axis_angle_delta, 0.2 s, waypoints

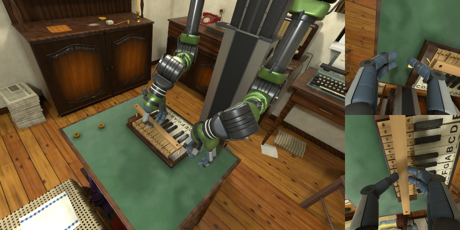R 505 -16 880, -6 0 -100, -100 6 6, 15, tips 0 -15 144, 12 17 146, -12 17 146. L 506 209 882, 0 0 -100, 17 -99 0, 21, tips 0 20 146, 12 -19 147, -12 -18 146. Base. Camera 869 364 1397, -58 -47 -66, -70 71 11

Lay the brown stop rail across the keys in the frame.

right position: -0.5 0.9 -0.3; rotation: 0.21 0.13 0.97 2.9; gripper: 0.1; thumb: 0.0 2.7 -1.4; index: 0.0 -2.3 -1.1; middle: 0.0 -2.5 -1.1
left position: 0.0 0.0 0.0; thumb: 0.0 0.0 0.0; index: 0.0 0.0 -0.1; middle: 0.0 0.0 0.0
base: 0.0 0.0 0.0
